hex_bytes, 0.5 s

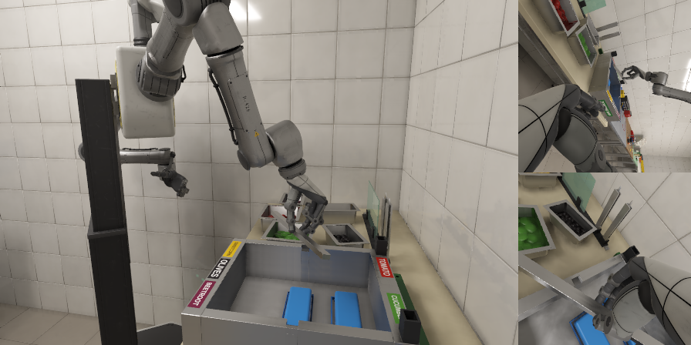R 97 306 766, -25 97 -6, 93 25 26, 14, tips 16 34 134, 25 64 135, 7 64 134, -11 46 60. L -341 275 1182, -17 -24 -96, -86 -43 26, 104, tips 9 10 133, 25 -112 135, 6 -113 135, -11 -113 131. Base. Camera 490, 0 21 98, 100 1 0

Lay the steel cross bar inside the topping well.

5A97358408B1944C40FFF7F37FF7FD800800800800800800800800800800800800800800800000800800800800800800800800800800800800800800800
